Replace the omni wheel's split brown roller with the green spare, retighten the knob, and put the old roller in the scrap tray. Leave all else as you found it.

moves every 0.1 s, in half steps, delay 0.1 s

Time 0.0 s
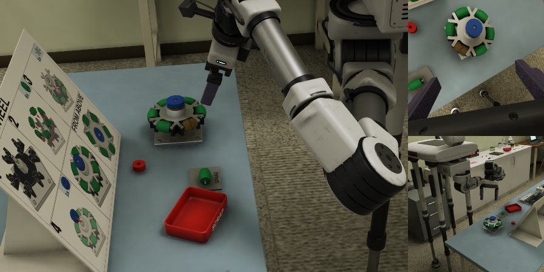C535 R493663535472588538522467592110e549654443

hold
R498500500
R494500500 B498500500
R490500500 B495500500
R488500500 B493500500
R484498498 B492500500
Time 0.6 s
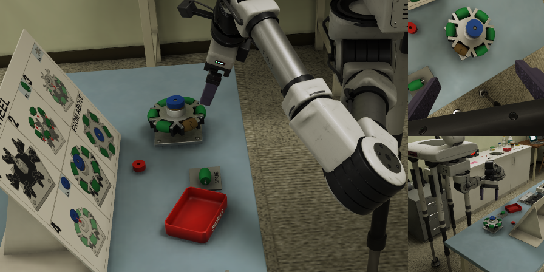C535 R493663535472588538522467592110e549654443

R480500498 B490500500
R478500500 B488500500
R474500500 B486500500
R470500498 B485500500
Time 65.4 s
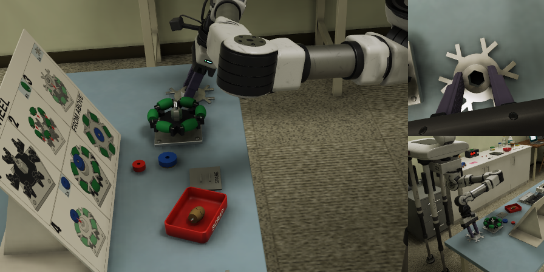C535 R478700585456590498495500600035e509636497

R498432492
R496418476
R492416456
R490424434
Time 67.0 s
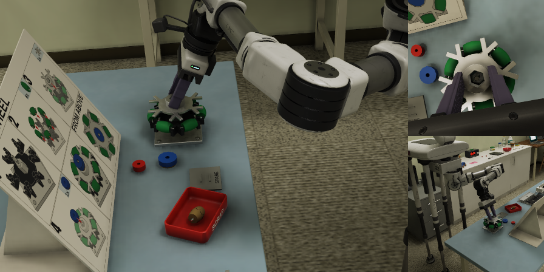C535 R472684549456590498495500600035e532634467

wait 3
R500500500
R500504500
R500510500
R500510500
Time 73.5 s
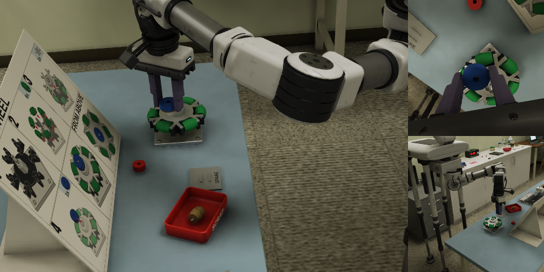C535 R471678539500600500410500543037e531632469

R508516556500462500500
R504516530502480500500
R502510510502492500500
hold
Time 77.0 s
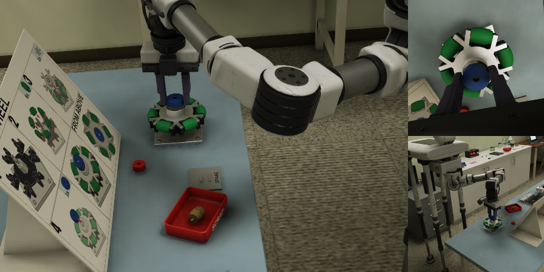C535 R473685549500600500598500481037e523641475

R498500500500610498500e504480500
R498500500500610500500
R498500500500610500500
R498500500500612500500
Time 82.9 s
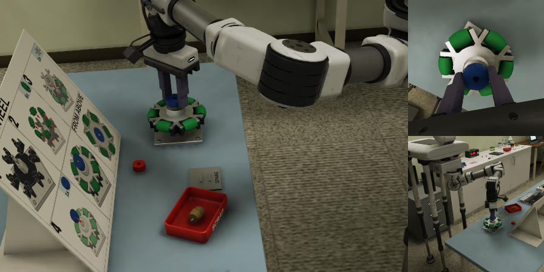C535 R473685549500600500431500573034e525629475

R498500500502612500500
R498500500502612500500
R498500500502612500500
R498500500502612500500
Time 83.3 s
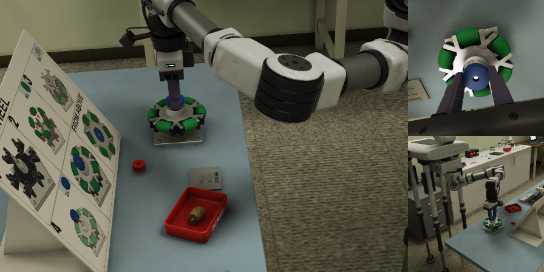C535 R473685549500600500505500600034e524635475

R498500500502610500500
R498500500502610500500
R498500500502612498500
R498500500502612498500e498508500
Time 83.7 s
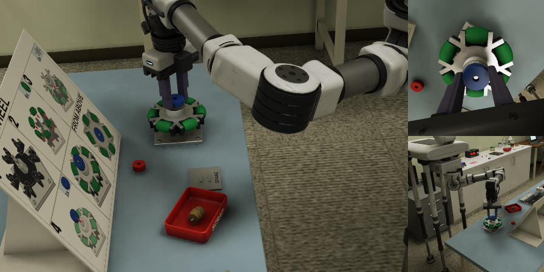C535 R473685549500600499575501566034e523639475

R498500500502612498500e502492500
R498500500502612498500
R498500500500612498500
R498500500500612498500e494512504
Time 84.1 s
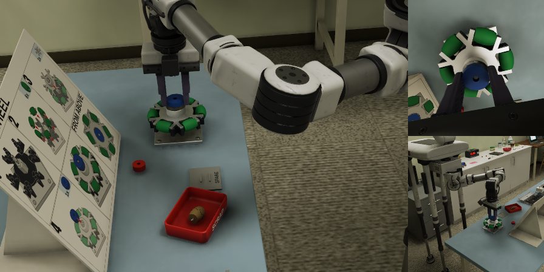C535 R473685549499600500600501501034e523640474

R498500500500610498500e502488500
R498500500500610498500
R498500500500612498500
R498500500500612498500
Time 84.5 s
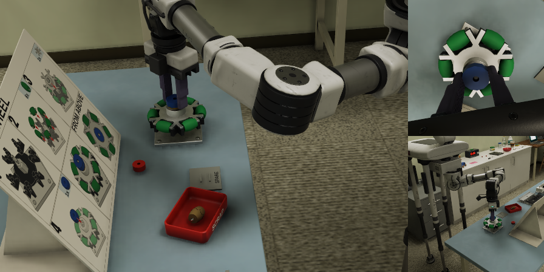C535 R473685549499600500563501422034e523640474

R498500500500612498500e500494502
R498500500500612498500e502482502
R498500500500612500500
R498500500500610500500
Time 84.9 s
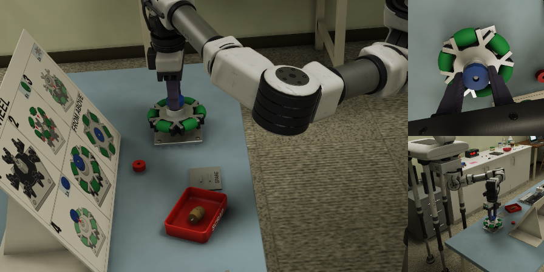C535 R473685549500600500487500401034e523640474

R498500500500604500514
R498500500500566500510
R498500500500526500500
hold
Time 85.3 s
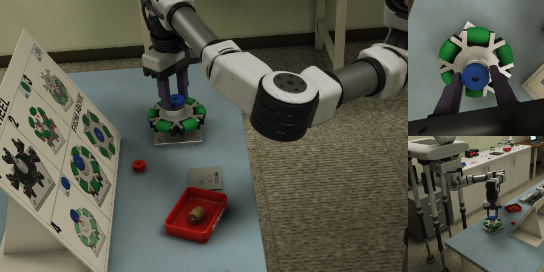C535 R473685549500600500434500425045e522643475

R500500500500494500500
R500500500500456500500
R500500500498414500500
R502500500498394500500
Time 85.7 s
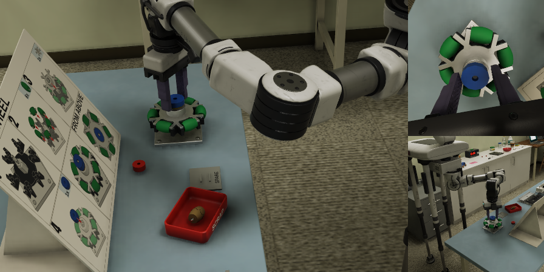C535 R473685549500600500450500413044e522642475

R500500500500390500500
R500500500500390500500
R500500500500390500500
R500500500500390500500
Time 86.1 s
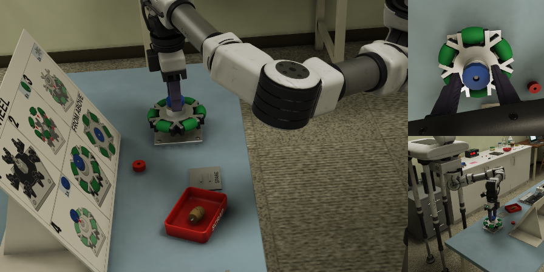C535 R473685549500600499528499404044e523638475

R500500500500390500500
R500500498500390500500
R500500500500390500500
R500500500500390500500
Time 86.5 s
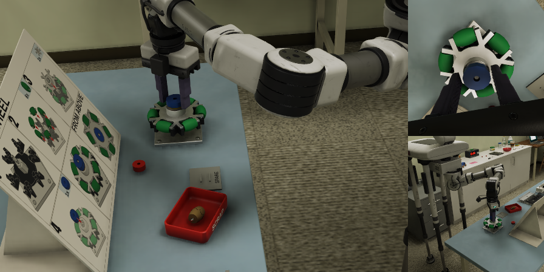C535 R473685549500600500589500454044e524633475

R500500500500390500500
R500500500500390500500
R502500500500390500500
R500500500500390500500e502496500
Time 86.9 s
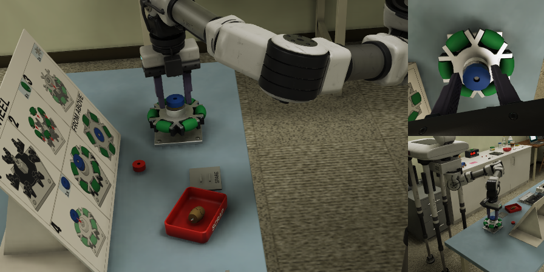C535 R473685549500600500595500532044e526627476

R500500500498390500500e500504498
R500500500498390500500e500498502
R500500500500390500500e500504498
R500500500500390500500
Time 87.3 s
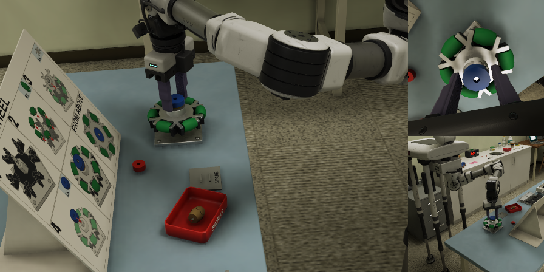C535 R473685549500600500551500586044e526626476

R500500500500390500500e502492502
R500500500498390500500e498504500
R500500500498390500500
R500500500500390500500e500502500
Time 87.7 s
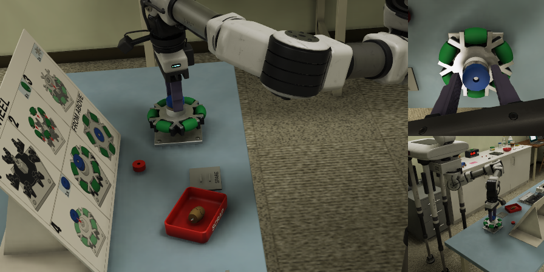C535 R473685549500600500474500596044e526626476

R500498500500390500500e498508498
R500502500500390500500
R500500500498398500500e498504500
R500500500498434500500e494518498
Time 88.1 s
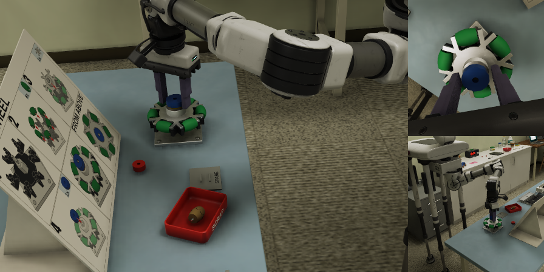C535 R473685549500600500408500539044e527625476

hold
R500500500500496500500
R500498500500500500460
R500500500500500500460
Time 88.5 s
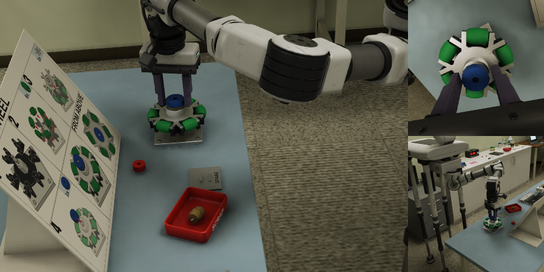C535 R473685549500600500402500520044e526627476

R500500502500500500460
R498500502500500502462
hold
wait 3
R498500502502546500500
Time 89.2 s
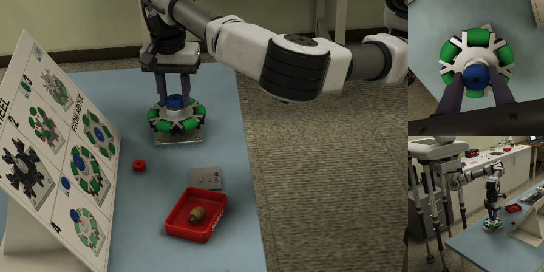C535 R473685549500600500402500520036e526627476

R498500502502590500500
R498500502502610500500
R498500502502612500500
R500500502502612500500
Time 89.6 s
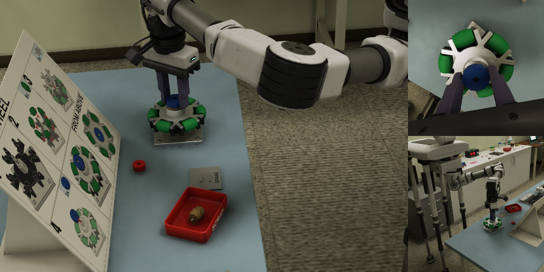C535 R473685549500600500424501565036e525631475

R500500502502612500500
R500500500502612500500e494532496
R500500500502610500500
R500500500502610500500
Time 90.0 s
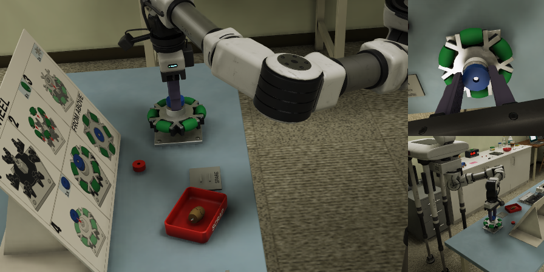C535 R473685549500600499496501600036e524636475

R500500500502610500500
R500500500502610498500
R500500500502610498500
R500500500502610498500e502492500
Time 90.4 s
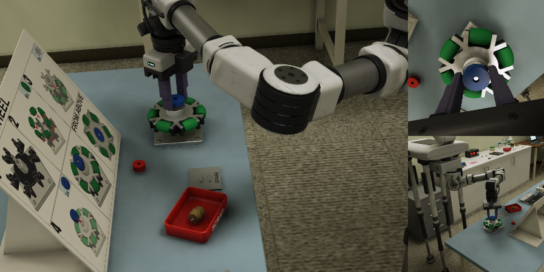C535 R473685549500600499569501573036e523640475

R498500500502610498500
R498500498502610498500
R498500498500610498500
R498500498500610498500e500498500
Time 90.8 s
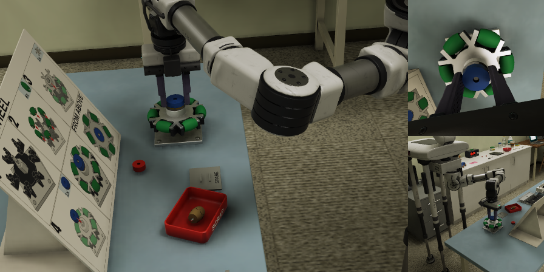C535 R473686550499600500600501501036e523641474

R498500498500610498500e502482502
R498500498500610500500
R498500498500610500500
R498500498498610500500
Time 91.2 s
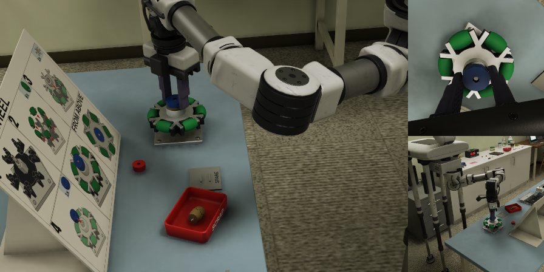C535 R473686549500600500570501428036e523641474

R496500500500610500500e502488500
R496500500500610500500
R496500500500610500500
R496500500500610500500
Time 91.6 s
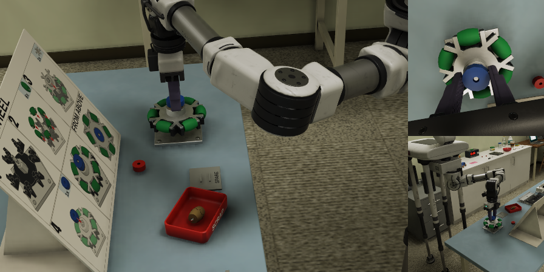C535 R474686549500600500506500400036e523641474

R496500500500602502515
R496500500500566502507
hold
hold
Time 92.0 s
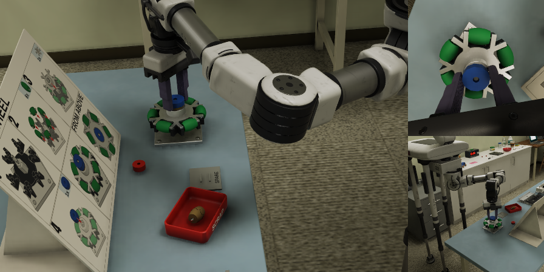C535 R474686549500600500434500425036e522644475

hold
R500500500500500500500
R500500500500492500500
R500500500500454500500
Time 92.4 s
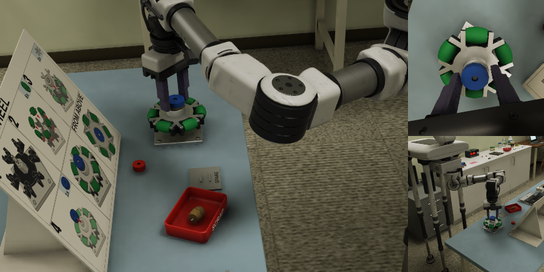C535 R473686549500600500433500426043e522644475

R500500500500414500500
R500500500500394500500
R500500500500390500500
R500500500500390500500
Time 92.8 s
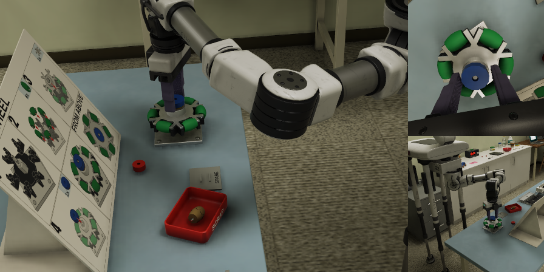C535 R473686549500600500479500402043e522641475

R500500500500390500500
R502500500500390500500
R500500500500390500500
R500500500500390500500
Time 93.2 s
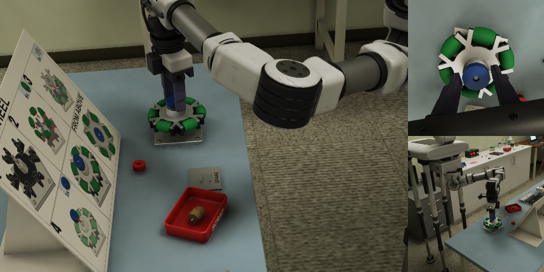C535 R473686549500600500556500417043e523637475

R500500500500390500500
R500500500500390500500
R500500500500390500500
R500500500500390500500
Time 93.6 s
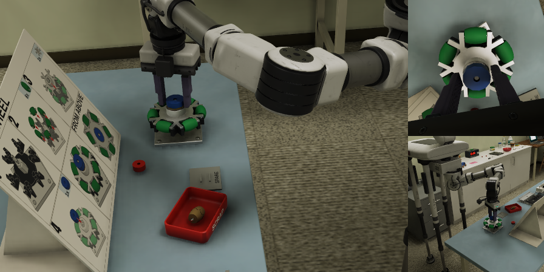C535 R473686549500600500598500483043e525632475

R500500500500390500500
R502500500500390500500
R500500500500390500500e502494502
R500500500500390500500
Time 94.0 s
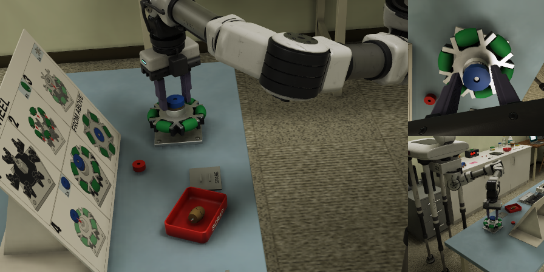C535 R473686549500600500581500559043e526625476

R500500500500390500500e498504500
R500498500498390500500e496508500
R500500500500390500500
R500502500500390500500e500496502
